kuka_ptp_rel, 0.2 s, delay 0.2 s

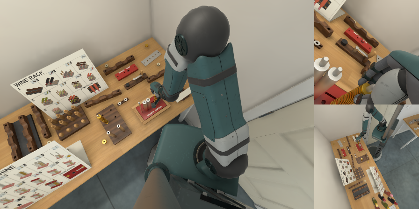R joints -46 40 138 -35 -1, 336 309 159, 1 0 -100, 69 73 1, 16, tips 15 32 124, 24 61 125, 6 64 126. Torso joints 798. Base. Head 18 69. Camera -7 191 924, 34 11 -93, 31 -95 0

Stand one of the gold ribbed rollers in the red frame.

PTP_REL {A1 0.09, A2 0.59, A3 -0.07, A4 -0.52, A5 -0.07}
GRIP(1.4)
